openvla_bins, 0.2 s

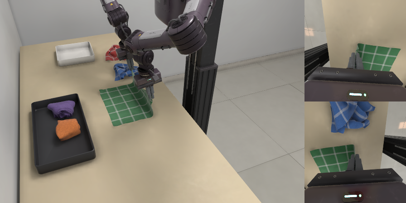R -112 -181 1403, 14 76 63, 92 -34 20, 2. L -6 -25 1191, 14 76 64, -92 34 -20, 2. Base. Camera 803, 0 -80 -60

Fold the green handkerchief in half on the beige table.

116 129 123 131 132 123 7 116 130 123 131 132 123 7 128 128 128
